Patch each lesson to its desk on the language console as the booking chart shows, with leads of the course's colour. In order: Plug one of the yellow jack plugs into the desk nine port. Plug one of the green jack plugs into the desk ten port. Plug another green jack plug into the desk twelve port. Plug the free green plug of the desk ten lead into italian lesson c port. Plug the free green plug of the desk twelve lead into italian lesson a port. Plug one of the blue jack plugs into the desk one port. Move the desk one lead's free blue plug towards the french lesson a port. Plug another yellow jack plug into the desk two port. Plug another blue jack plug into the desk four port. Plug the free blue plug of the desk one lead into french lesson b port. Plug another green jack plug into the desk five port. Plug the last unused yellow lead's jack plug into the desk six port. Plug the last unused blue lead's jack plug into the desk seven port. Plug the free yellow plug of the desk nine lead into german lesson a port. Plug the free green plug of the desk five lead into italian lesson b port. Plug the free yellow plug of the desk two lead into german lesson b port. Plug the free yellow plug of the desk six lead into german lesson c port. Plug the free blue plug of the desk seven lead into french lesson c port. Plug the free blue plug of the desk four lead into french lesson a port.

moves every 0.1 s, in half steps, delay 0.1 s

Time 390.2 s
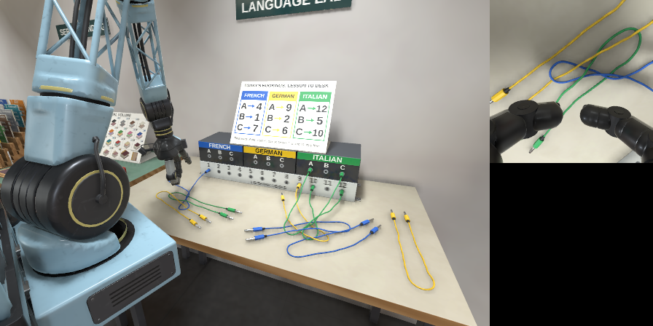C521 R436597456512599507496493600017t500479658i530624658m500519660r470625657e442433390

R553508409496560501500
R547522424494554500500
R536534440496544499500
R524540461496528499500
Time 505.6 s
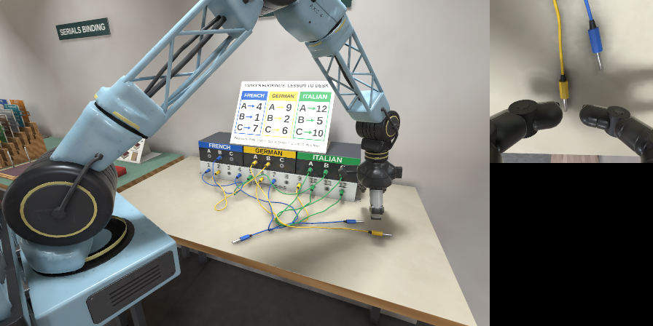C521 R598609415513599498539496592016t500479658i530625657m500518660r470625657e511462379

R491556495500512500500
R491554495500510500500
R495548496
R497534497
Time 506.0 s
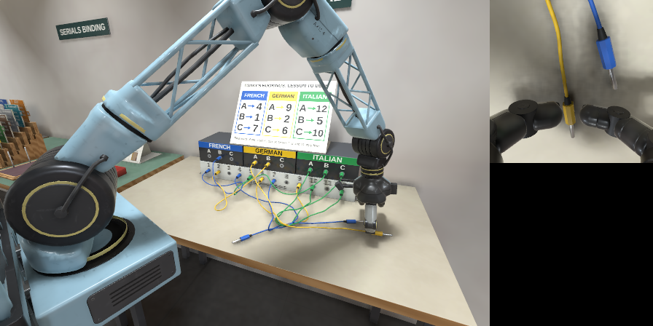C521 R597621414512599497545497589016t500479658i530625657m500518660r470625657e515468382

R499524498
R500516500
R500510500
R500504500
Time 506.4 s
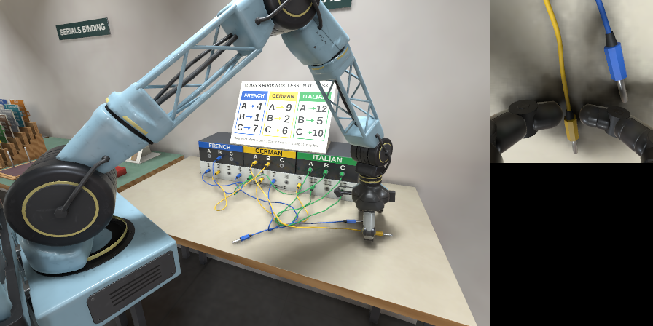C521 R596625413512599497545497589016t500479658i530625657m500518660r470625657e517471383

R500504500
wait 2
R500504500t500503500m500496500
R501506498t500504500m500495500
Rm500495500
R500504500t500503501m500495500
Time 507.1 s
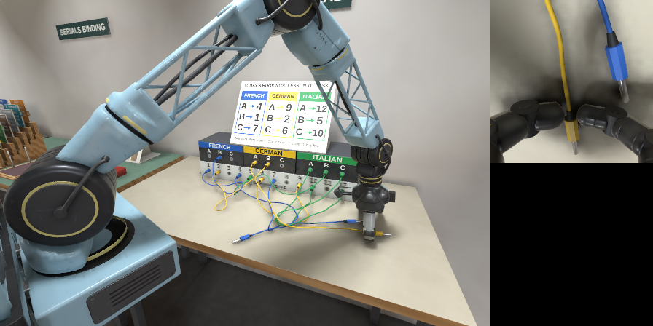C521 R597626413512599498545497589010t500482657i530625657m500515660r470625657e517471383

Rt500503501m500495501
Rt500503501
R500502500t500503500m500495500
R500500500t500501499i500499501m500496498r500499501
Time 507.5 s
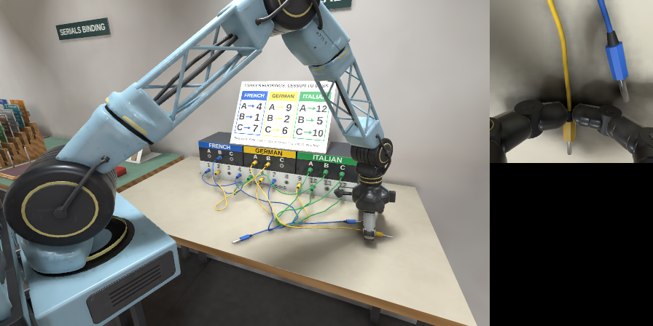C521 R597626413512599498545497589003t500484658i530625657m500511660r470625657e517471383

R500494500t500506496i500494505m500488492r500494505
R500484500t500511492i500493506m500481486r500493506
R498462501t500511494i500492506m500483490r500493506
R496438505t500507496i500492506m500490495r500492506
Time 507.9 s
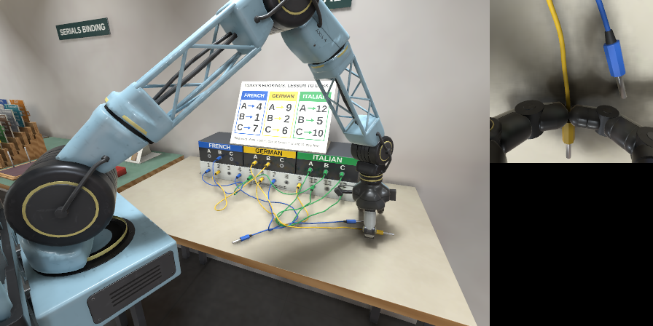C521 R597623413512599498545497589000t500485657i530620661m500508658r470620661e517470383

R495410509t500504498i500492506m500494497r500492506
R492392512t500503499i500492505m500496499r500492506
R482386520502490501500i500493505r500494504
R469392529506478502500i500497502r500498501
